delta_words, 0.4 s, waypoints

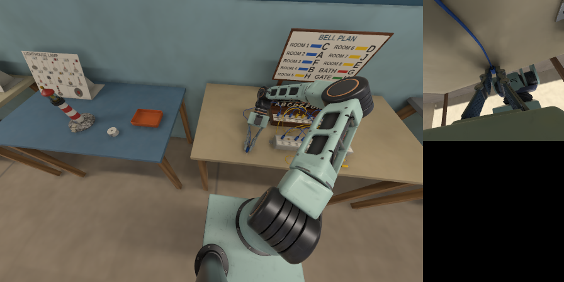R 202 661 393, -25 72 -64, 93 0 -36, 13. Base. Camera 686, 0 84 55, 100 0 0

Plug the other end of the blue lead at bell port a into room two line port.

R up 10 tipaway 1 tipright 1 close 12 B500499500
